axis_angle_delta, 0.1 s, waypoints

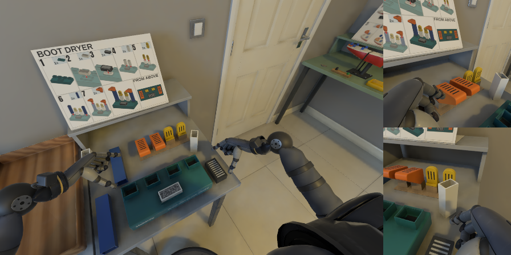R 415 -253 88, -9 57 -82, 99 16 0, 70, tips 15 -11 123, 15 105 124, 6 43 75, -10 40 67, -22 39 60. L 456 128 162, -6 -71 -70, -97 20 -13, 64, tips 15 7 124, 15 -101 125, 6 -43 74, -10 -40 66, -21 -39 60. Base. Camera 126 -26 640, 65 -23 -73, -33 -94 0

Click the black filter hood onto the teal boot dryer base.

right position: -0.1 0.7 -2.1; rotation: -0.43 -0.84 -0.34 0.2; gripper: 7.1; thumb: 0.0 -0.1 0.0; index: 0.1 0.0 0.0; middle: 0.0 0.0 0.0; ring: 0.0 0.0 0.1; little: 0.0 0.0 0.1
left position: 3.2 5.3 1.4; rotation: -0.27 0.11 0.96 24.9; gripper: 6.3; thumb: 0.0 0.0 0.0; index: 0.0 0.1 0.0; middle: 0.0 0.0 0.0; ring: 0.0 0.0 0.0; little: 0.0 0.0 0.0
base: 0.0 0.0 0.1
